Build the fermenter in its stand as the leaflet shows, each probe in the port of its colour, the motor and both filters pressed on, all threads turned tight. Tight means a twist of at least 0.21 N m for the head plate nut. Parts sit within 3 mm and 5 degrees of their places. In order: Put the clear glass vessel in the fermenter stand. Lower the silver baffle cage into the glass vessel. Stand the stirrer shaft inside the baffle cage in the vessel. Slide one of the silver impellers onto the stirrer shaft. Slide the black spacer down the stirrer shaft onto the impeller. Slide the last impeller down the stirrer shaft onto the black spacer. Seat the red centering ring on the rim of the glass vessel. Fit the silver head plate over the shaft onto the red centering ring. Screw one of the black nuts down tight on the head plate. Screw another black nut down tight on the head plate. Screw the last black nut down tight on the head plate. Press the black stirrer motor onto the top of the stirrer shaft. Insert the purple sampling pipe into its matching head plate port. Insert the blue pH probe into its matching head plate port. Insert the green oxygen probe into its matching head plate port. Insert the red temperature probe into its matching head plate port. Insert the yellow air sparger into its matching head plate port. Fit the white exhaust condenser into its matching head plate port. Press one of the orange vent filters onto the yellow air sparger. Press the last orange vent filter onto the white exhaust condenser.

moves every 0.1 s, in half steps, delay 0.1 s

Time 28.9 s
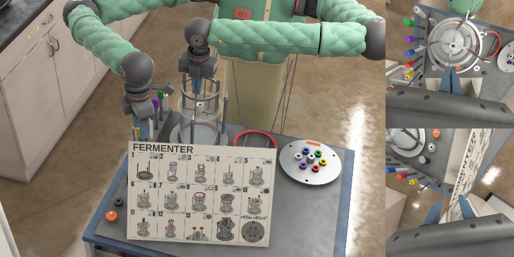C543 R464747512500600500541500409041e411717625 L504757567500600500596500470002e630694557

L504580501e488548487
L503570503
L503566503
L503576503
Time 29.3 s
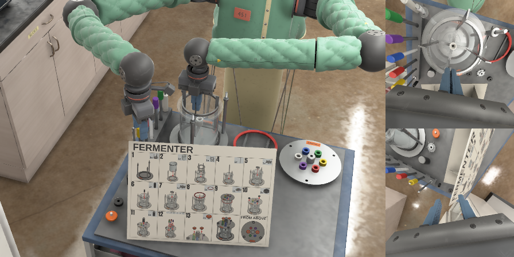C543 R464747512500600500541500409041e411717625 L505773567500600499596499470002e629703554

L502560499
L502522499500500500500
L503510505
L503500505
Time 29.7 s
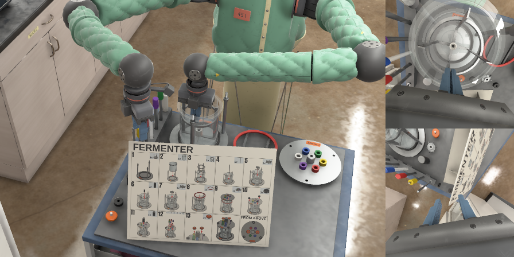C543 R464748511500600500541500409041e411718624 L504786567500600500596500470002e629709553

hold
L502494501
hold
hold
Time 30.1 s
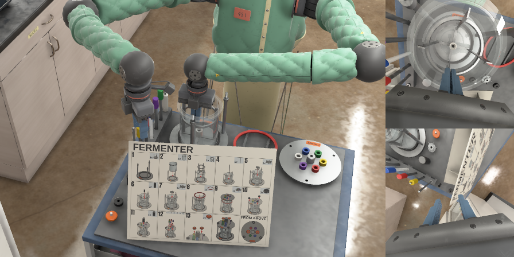C543 R464747512500600500541500409041e411717625 L505786567500600500596500470002e628709553

hold
L503494505
L505496505500500500511
L505496505e496502499
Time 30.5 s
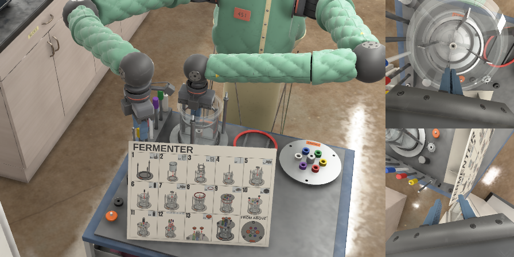C543 R464747512500600500541500409041e411717625 L505786567500600500596500470002e628709553

L503496503e491506498
Le493510498
R501498504500500500497 L502496501
R498502517 L502480501
